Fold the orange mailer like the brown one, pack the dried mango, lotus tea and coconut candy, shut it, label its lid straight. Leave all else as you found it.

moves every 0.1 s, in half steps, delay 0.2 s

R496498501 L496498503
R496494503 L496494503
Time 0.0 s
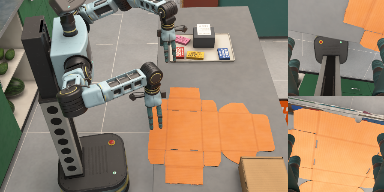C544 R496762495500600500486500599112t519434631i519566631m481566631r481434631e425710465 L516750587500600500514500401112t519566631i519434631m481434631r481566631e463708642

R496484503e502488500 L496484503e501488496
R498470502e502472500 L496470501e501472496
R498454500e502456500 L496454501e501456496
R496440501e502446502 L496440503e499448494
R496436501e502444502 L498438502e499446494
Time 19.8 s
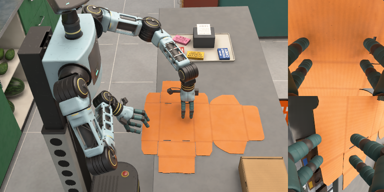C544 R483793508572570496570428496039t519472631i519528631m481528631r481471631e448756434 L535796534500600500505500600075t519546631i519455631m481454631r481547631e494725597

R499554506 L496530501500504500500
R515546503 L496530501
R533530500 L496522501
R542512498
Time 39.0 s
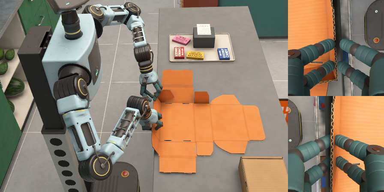C544 R497789505528590533596472496000t518491628i519504627m481505627r481492628e445746420 L496785543520592465404526512005t518512628i519491627m481491627r481509627e469727636

Lt500480488i500529480m500530479r500470479
R498498500t500514493i500479487m500478486r500527481 Lt500484491
Rt500505498i500493496m500492496r500510495 Lm500528480
Rt500499500i500501500m500501500r500499500
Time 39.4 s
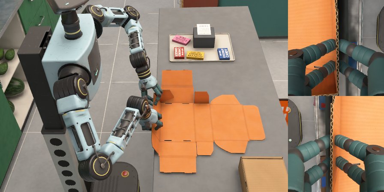C544 R496789505528590532596472497000t518491628i519504627m481505628r481492628e445746420 L498789541530588464407535508000t518507627i519494627m481494627r481507627e468730635

Rt500497500i500503500m500503500r500497500
Rt500496500i500504500m500504500r500496500
hold
hold
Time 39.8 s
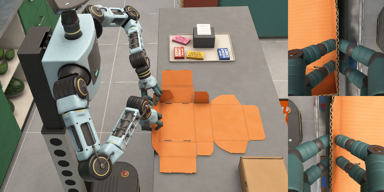C544 R496789505528590533596472496002t518488629i519506628m481507628r481489629e445746420 L498789541531588464407536508000t518507627i519495626m481494627r481507627e468730635

Rt500499500i500506501m500505501r500498500
R497494496t500493501i500512502m500511502r500492501
R486462482496498501500t500486502i500518503m500518503r500485502
R477428466492492502500t500487502i500516502r500486502
R480424447476476505500t500491501m500511501
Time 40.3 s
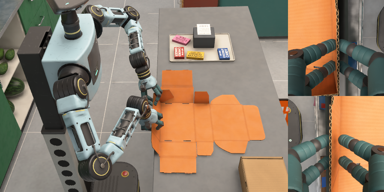C544 R496789505528590533596472496009t518485629i519511628m481511628r481486629e445746420 L498789541531588464407536508000t518507627i519495626m481494627r481507627e468730635

R487444435461458508500
R497470431447444512500r500497500
R500492437445442513500i500502500
R501532455459458510500
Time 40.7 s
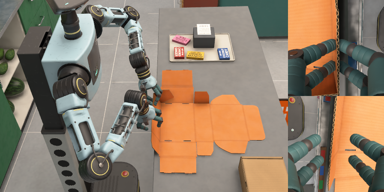C544 R493779498523594526596473510040t518471631i519528631m481528631r481472631e447740416 L498789541531588464407536508000t518507627i519495626m481494627r481507627e468730635

R499568476477472507500
R500568488490466502500
R502544491496448501500
R508518490498432500500
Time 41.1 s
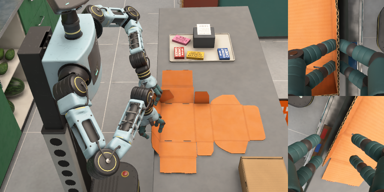C544 R493782489513599507591485540042t518471631i519529631m481529631r481470631e453738417 L498789541531588464407536508000t518507627i519495626m481494627r481507627e468730635

R515506491500424500500
R521500494500422500500
R524500497500422500500
R525498501500422500500
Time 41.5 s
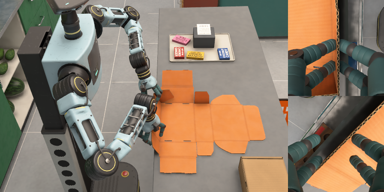C544 R495788488510599509572486568042t518471631i519529631m481529631r481470631e452736416 L498789541531588464407536508000t518507627i519495626m481494627r481507627e468730635

R523498504500424500500
R524496510500426500500 Li500526482r500470478
R526494517500434498500i500498501r500502501
R533484534500454500500e546498530
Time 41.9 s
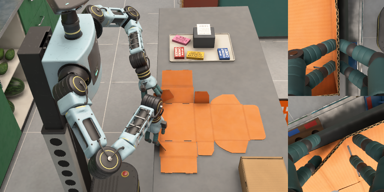C544 R498788488505599513536486592044t518471631i519531631m481529631r481469631e455734416 L498789541531588464407536508000t518507627i519495626m481494627r481507627e468730635

R540474551
R545470567i500501500
R541474574i500501499
R523484579502500498500r500503499 L498500500500502500500
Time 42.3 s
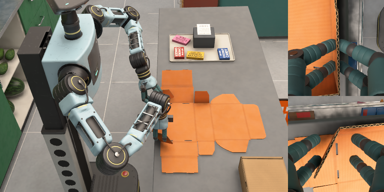C544 R504786492501599514507486599042t518471631i519529631m481529631r481469632e462734420 L498789540531588464407536508000t518507627i519494627m481495627r481507627e468730635

R501496579r500502499 L498500500
R472512575r500500499
R453522562r500499500
R457518541t500503500
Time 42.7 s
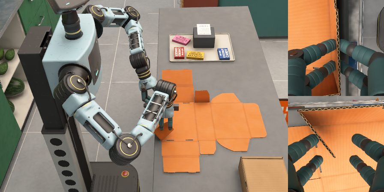C544 R509783504501599514507486599045t518469631i519530631m481529631r481472631e471736431 L498790541531588464407536508000t518507627i519495627m481495627r481507627e468730635

R477504519
R511464504
R534428497t501502500i500500501 Li500524483
R536430497
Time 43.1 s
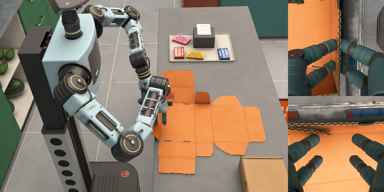C544 R503785513501599514506486599044t518470631i519530631m481529631r481471631e472740436 L498790541530588464407536509000t518509628i519496626m481494627r481507627e468730635

R520456498
Rt500499500
hold
hold
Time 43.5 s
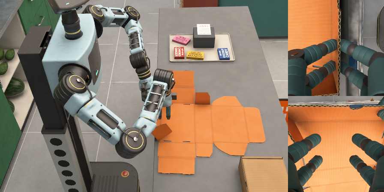C544 R508776513501599514507486599042t519472631i519530631m481529631r481471631e475736437 L498789541530588464407536509000t518509628i519496626m481494627r481507627e468730635

hold
hold
hold
R500500498
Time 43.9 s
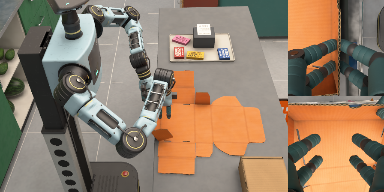C544 R508775512501599514507486599043t519471631i519530631m481529631r481471631e476736437 L498789541530588464407536509000t518509628i519496626m481494627r481507627e468730635

hold
hold
hold
R528498466522500500500t500496500i500503500m500504500r500496500
R558494432546502497500
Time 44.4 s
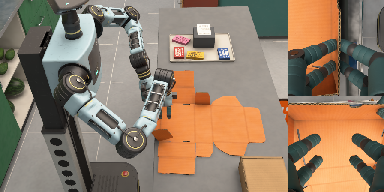C544 R508775512501599514507486599043t519471631i519530631m481529631r481471631e476736437 L498789541530588464407536509000t518509628i519496626m481494627r481507627e468730635

R583492401566502495500
R589490389572504494500
R593496388568504493500 L498500498498500500500
R595504392560504493500 L498498502494500501500
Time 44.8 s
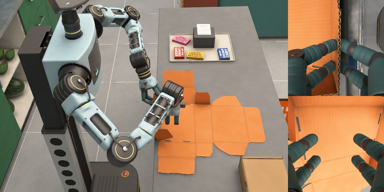C544 R517775503502592538507462592049t519467631i519532631m481533631r481467631e468735427 L498789541530588464407536509000t518509628i519496626m481494627r481507627e468730635

R594520396539504492500 L499496506492500502500
R589536401522502496500 L499496506490500500500i500524484
R586550406 L499496506490500500500
R581560413 L497496507490500500500
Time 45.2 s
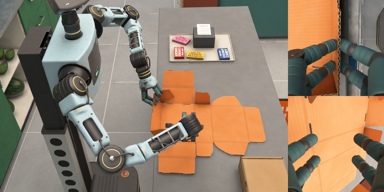C544 R534776485505576565507435575049t519467631i519533631m481533631r481467631e459735419 L498789541530587461407535508000t518509628i519496626m481494627r481507627e467730636

R565580437
R545594467498500498500
R525578514 L498498500
R512542551
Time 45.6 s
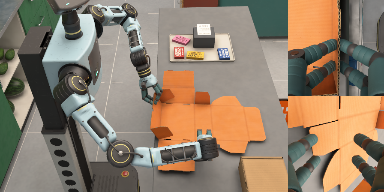C544 R547786471506573568507432573049t519467631i519533631m481533631r481467631e467736426 L498789542530585458407536507000t518509628i519496627m481494627r481507627e465728638

R505490568
R503454571
R501436569e510486500 L498502498502500500500
R502440575 L497504494508500498500
